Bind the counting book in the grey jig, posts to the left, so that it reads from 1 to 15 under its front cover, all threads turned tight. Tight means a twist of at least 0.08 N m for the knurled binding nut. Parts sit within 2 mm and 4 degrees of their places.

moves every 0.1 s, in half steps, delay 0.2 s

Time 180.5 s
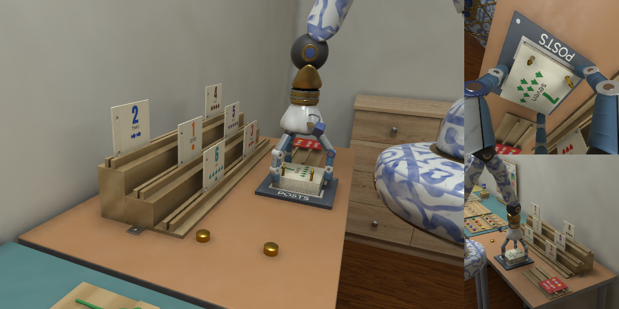C518 R541563423502600500407502536119t500432647i559533647m441533647e575428414

R484436495t500505499i496499500m504499500
R451430486t500511499i491496500m509496500e529482485
R419438477t500511499i489494500m511494500
R401448472t500508500i490494500m511494500
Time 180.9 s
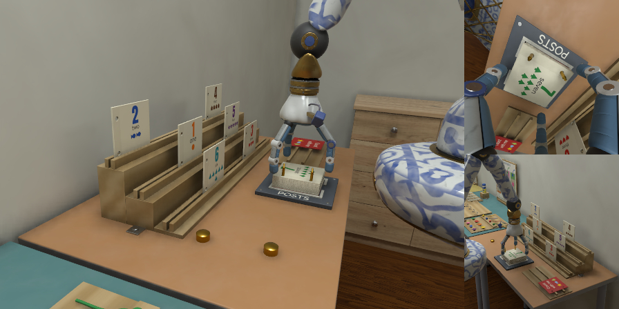C518 R539556422502600500407501536121t500432647i560534647m440534647e581424412

R395456468t500505500i490494500m511494500
R390464464500500502500t500504500i490494500m511494500
R390476464t500505500i490494500m510494500
R401488468500500504500t500507500i490494500m510494500
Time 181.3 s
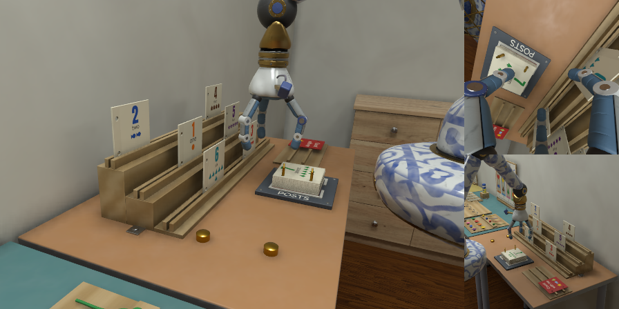C518 R519544417502600500407502536094t500443647i547527647m453527647e577425410

R417498475t500508500i490494500m510494500
R443508488t500510500i490494500m510494500
R468516497t500512500i490494500m511494500
Rt500512500i489494500m511494500
